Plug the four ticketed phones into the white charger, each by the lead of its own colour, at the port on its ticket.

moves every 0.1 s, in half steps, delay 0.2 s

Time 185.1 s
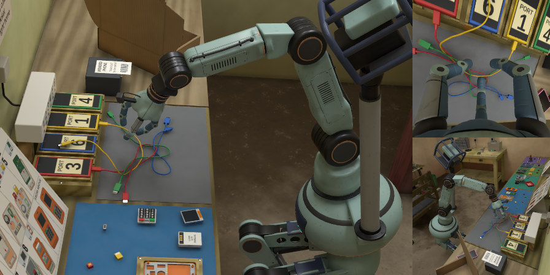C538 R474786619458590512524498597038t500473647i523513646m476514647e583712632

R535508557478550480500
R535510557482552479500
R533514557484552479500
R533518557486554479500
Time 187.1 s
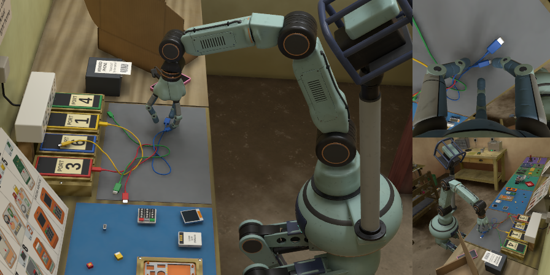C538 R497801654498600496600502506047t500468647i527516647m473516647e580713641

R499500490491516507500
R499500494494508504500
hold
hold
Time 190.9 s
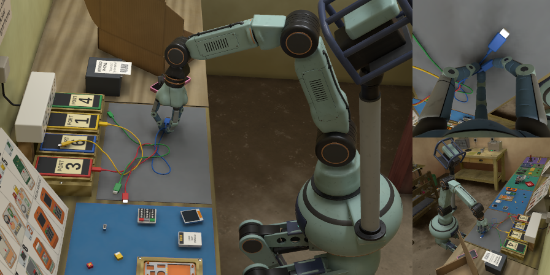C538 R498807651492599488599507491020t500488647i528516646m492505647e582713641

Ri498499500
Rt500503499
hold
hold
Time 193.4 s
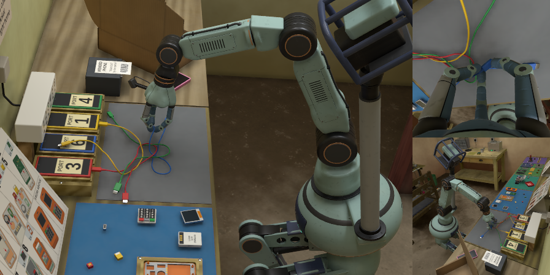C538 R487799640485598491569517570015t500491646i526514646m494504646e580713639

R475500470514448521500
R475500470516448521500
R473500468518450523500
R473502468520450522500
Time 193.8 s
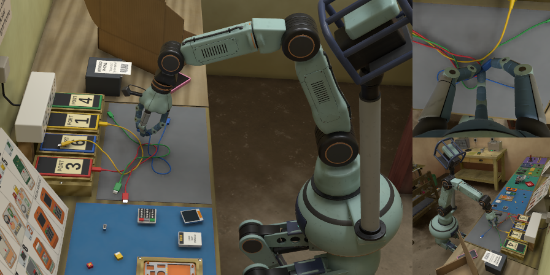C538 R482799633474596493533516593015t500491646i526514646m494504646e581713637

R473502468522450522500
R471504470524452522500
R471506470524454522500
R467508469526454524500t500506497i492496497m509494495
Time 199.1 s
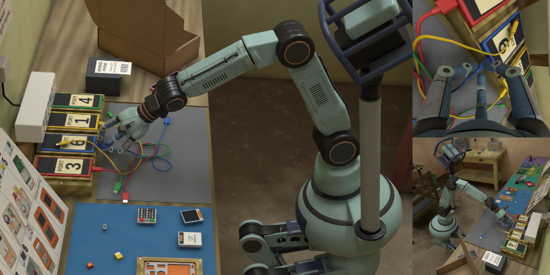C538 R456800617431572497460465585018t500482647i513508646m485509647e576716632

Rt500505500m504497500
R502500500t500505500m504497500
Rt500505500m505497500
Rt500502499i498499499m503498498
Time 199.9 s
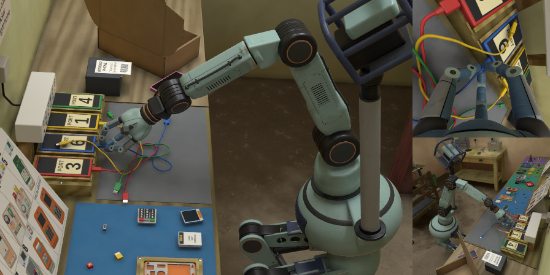C538 R457800617429571497461464585007t500490647i513507645m492505647e577715633

R498502500t500509495i490494495m511493493
R494502501t500510495i488493494m513492492
R492502501t500511494i487492493m514491491
R490504499t500512494i486491492m515491490
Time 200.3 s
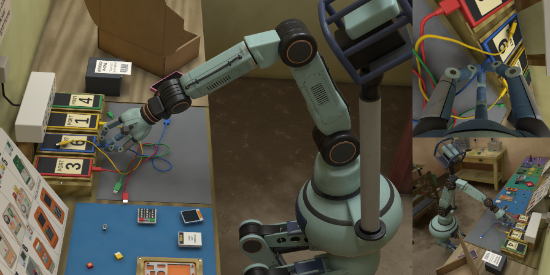C538 R457800617429570497461464585006t500491646i512507646m492505646e577715633

R490504499i486492492
R490504501
R490504501
hold
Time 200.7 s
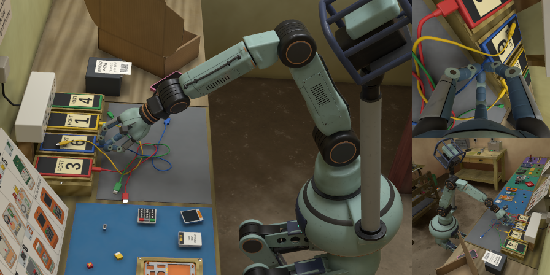C538 R456800617429571497461464585005t500490647i512507645m492504646e576716632

hold
R492504501t500511494i488493494m514493492
R494504501t500503497i495497497m505498496
R496504500t500493499i503502500m495504499
R498504500t500491500i505503501m491506500
R500502500t500491501i506504502m491507501
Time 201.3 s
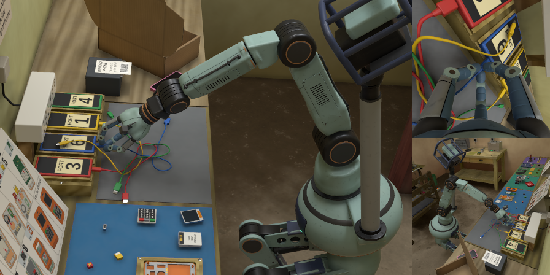C538 R456800617429570497461464585006t500489646i512506645m491504646e576716632

R504500500
Rt500499500i502501501m498501501
hold
hold
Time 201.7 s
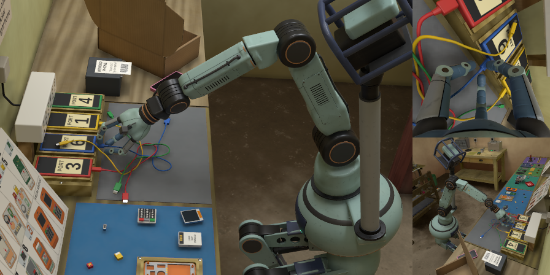C538 R457800617429571497461464585024t500480647i517510646m483510646e576715632

R502494502
R504486504i499500500
R507474513
R512460527500504498500t500498500i501501500m499501500
R516450549500514496500
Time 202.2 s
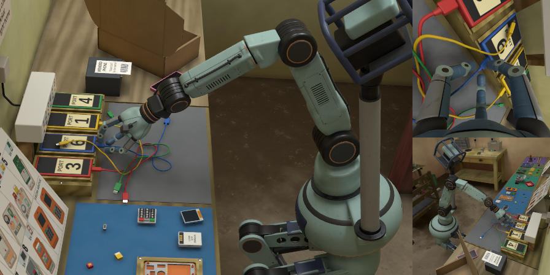C538 R457799617429571497461464585024t500480647i517510647m483510647e578715633

R514448567501524494500
R509456584501538492500
R506470594503550492500
R500486596505558494500
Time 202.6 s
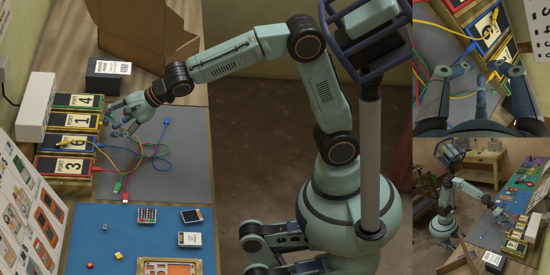C538 R460789627431572504468465588026t500478647i518511647m482510647e583712635

R494502595506562498500
R487522589506560501500
R483540584505558508500
R480554570503548510500
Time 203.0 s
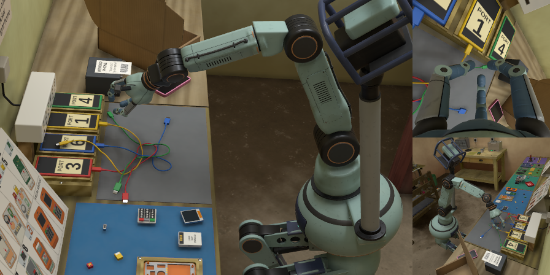C538 R461785649442575532504464593027t500478647i518511647m482511647e580713635

R478560554503534510500
R481556534501520508500
R485546517498510504500
R493528507500504502500
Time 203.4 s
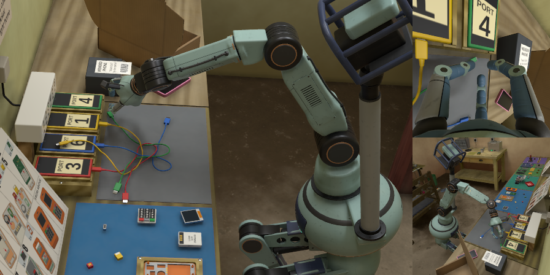C538 R457796665453571552538463585027t500478647i518511647m482511647e568721635

R494516502
R498508500
hold
hold
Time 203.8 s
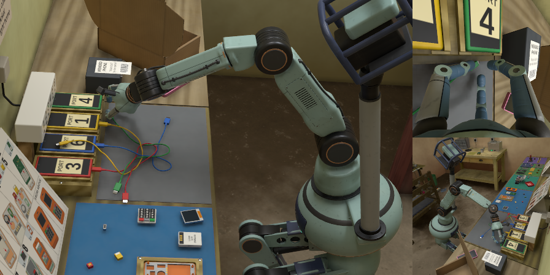C538 R455803667454571554542464583027t500478647i518511647m482511647e564724636

hold
R496504502496506498500
R492508505494512497500
R490514505494512495500
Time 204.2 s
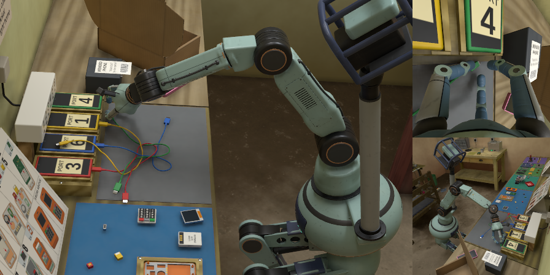C538 R455803667454571554543465583027t500478647i518511647m482511647e564724636

R494516502496508496500
R498512500498504498500
R500508500
hold
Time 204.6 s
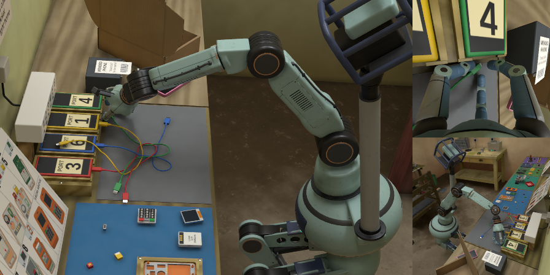C538 R454806668460574554548467581027t500478647i518511647m482511647e560728636

R500502500
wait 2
Rt500505500i495497500m505497500
R500502500
R500504500t500505500i495497500m505497500
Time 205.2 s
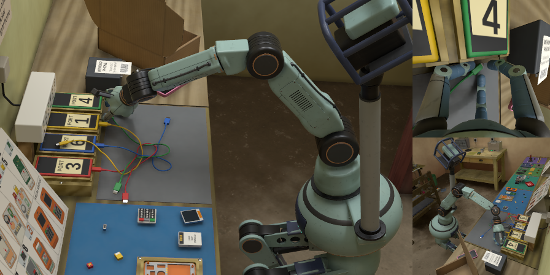C538 R454807668461574554548467581027t500478647i518511647m482511647e559728636

Rt500505500i495497500m505497500
Rt500501500i495497500m505497500
Rt500499500i495497500m501499500
Ri495497500m500499499
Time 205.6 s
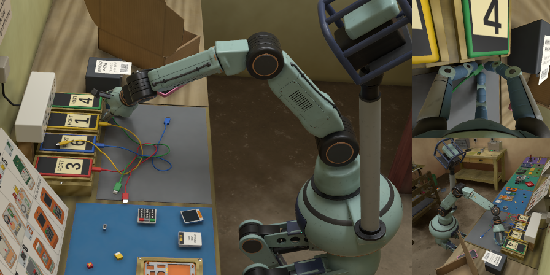C538 R454807668461574554548467581015t500484647i513508647m487508647e559728636

Ri495497500
Rt500501500i498499499m503498499
R504500502t500504499i496498497m507496497
R508500503
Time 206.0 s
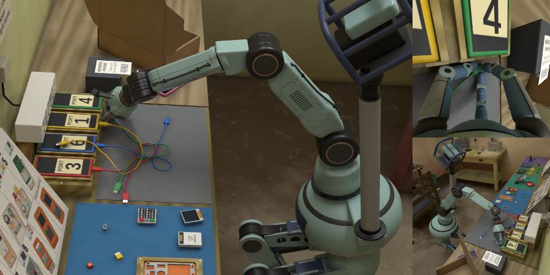C538 R454807668461574554548467581010t500483647i507504647m488507647e559728636

R519500506t500504498
R529500508498502498500t500504498m503496498
R533498507
R535498509i499499499m503495498
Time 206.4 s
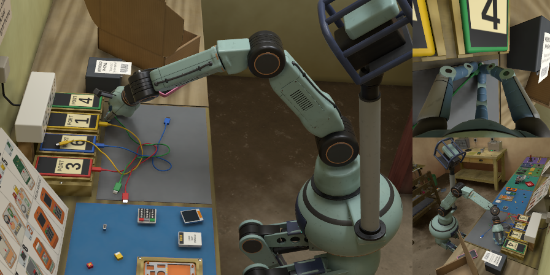C538 R456807669461574554548467581005t500484647i504503645m491507647e560727636

R537500509498500498500m504496498
R537500509
R533500509498502498500
R531502509
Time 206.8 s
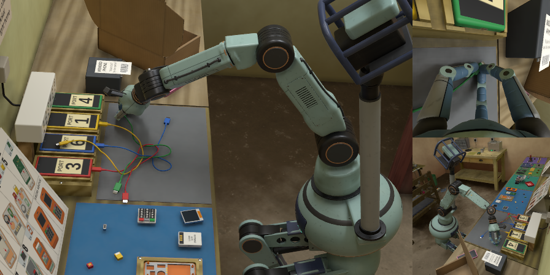C538 R463807670462576553549468581004t500485646i504502645m491506646e566722637

R523502508
R514502505
R506502501
hold
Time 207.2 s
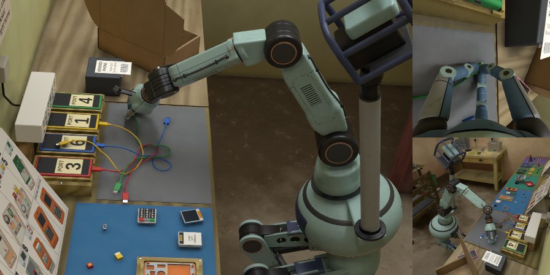C538 R470807672462576553549468581003t500487645i504501645m491506646e570719637

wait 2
Rt500499500i501502500m500499499
Rt500491501i511508502m491504500
Rt500483501i520513502m483509500
Rt500483501i521513501m482510501
Rt500487501
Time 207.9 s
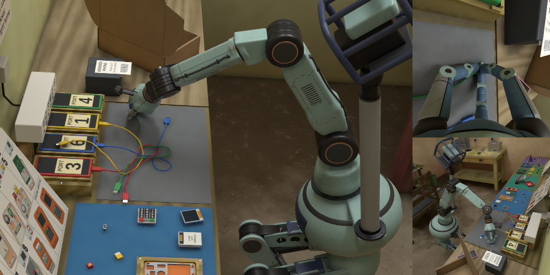C538 R471807673463576553549468581007t500485645i507504645m490506646e571719637

Rt500489501i507504500m492505500
Rt500490502m493503501
Rt500490502m493503501
R498502500496500496500t500490502
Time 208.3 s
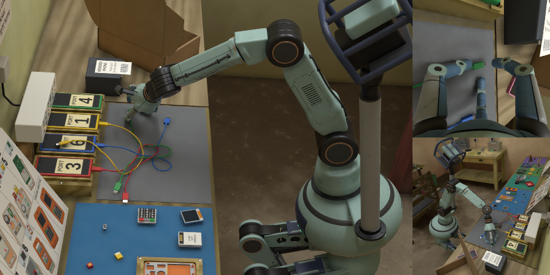C538 R471807673463576553549468581042t500472645i527516646m476515646e571719637

R498500500489500493500t500490502m493502501
R496496500481502486500t500491502m494502501
R496492502472504480500t500500501i497498499m502498500
R494490501464508477500t500508499i492495498m509495498
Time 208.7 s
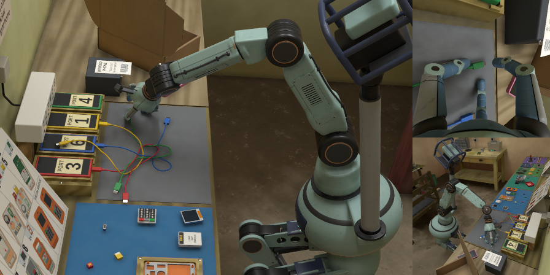C538 R471806673464579550549470582049t500467646i528516646m472517646e571719638

R496488500462512475500t500512497i489494496m514492496
R496486498460512475500t500509497
R496488498458512477500t500496501i507504502m494503502
R496488500458512479500
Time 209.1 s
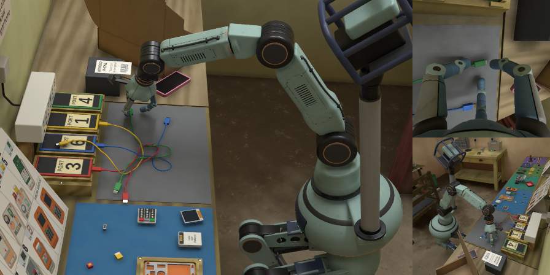C538 R471805672482594530550482585036t500471645i521512644m478513645e565723642

R498490500458512479500
R500492500464512483500t500498501
R500494500473510486500
R500496500483506491500
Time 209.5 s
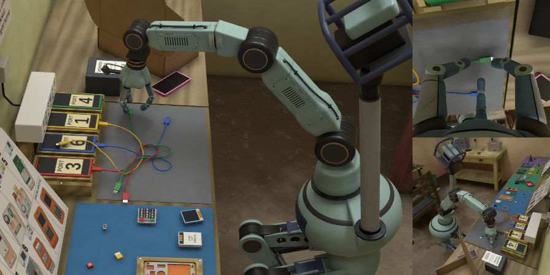C538 R470802671499600500556500583046t500468646i526515646m473515646e555733650

hold
hold
R500502500500502500500
R496502498500516500500
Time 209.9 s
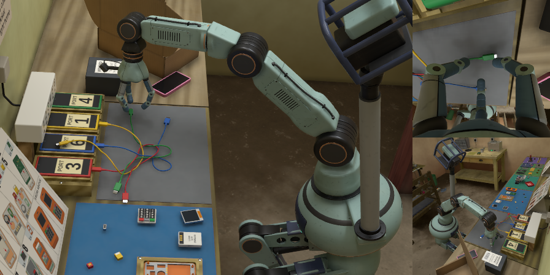C538 R471801671505599487561507579048t500468647i528516646m472516646e550740654

R494502499500532500500
R494500497500538500500
R494500499500536500500
R496500498500522500500
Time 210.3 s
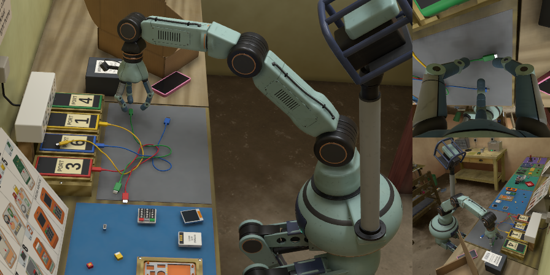C538 R470801671504599486570507571048t500468647i528516646m472516646e551739654

hold
hold
R500508500
R500514500
